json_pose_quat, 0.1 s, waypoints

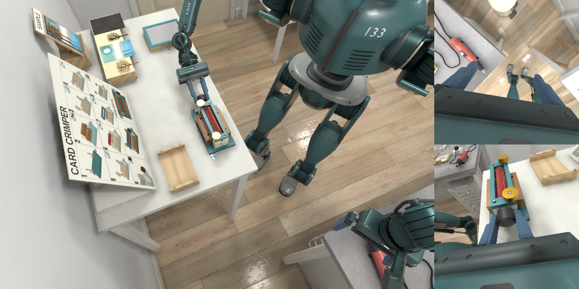R 327 -315 56, 44 75 -50, 87 -50 1, 33. L 498 299 202, 0 0 -100, 0 -100 0, 110. Base. Camera 761 78 832, -37 -27 -89, -61 79 1
{"right": {"position": [0.327, -0.315, 0.056], "rotation": [0.249, -0.748, -0.434, -0.436], "gripper": 0.033}, "left": {"position": [0.498, 0.299, 0.202], "rotation": [0.001, 1.000, 0.000, 0.001], "gripper": 0.110}, "base": [0.000, 0.000, 0.000]}

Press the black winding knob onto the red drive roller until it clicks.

{"right": {"position": [0.329, -0.311, 0.055], "gripper": 0.001}, "left": {"position": [0.498, 0.299, 0.203], "rotation": [0.000, 1.000, 0.000, 0.000]}}
